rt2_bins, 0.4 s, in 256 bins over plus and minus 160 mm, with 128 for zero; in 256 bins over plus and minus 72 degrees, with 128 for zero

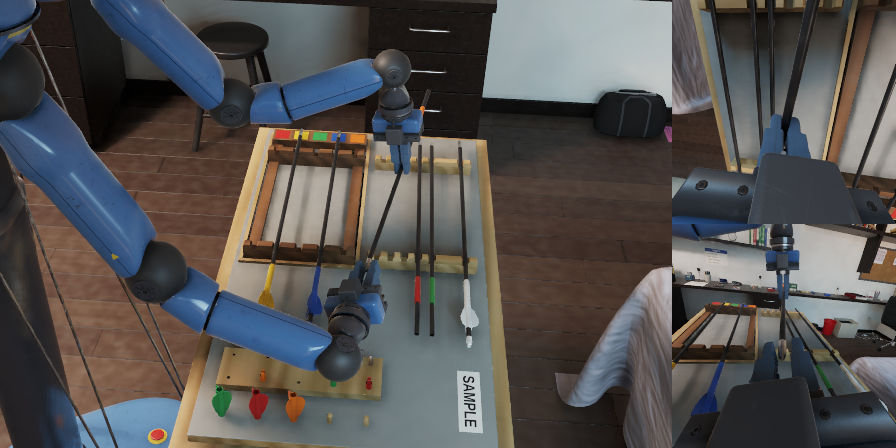R 590 -41 173, 15 99 1, 94 -14 31, 19. L 642 298 174, 15 -2 -99, -98 16 -15, 8. Base. Camera 626 -1285 1229, -6 79 -61, 100 9 1

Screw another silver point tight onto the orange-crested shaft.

0 127 128 128 117 65 131 255 128 128 128 128 128 128 255 128 128 128
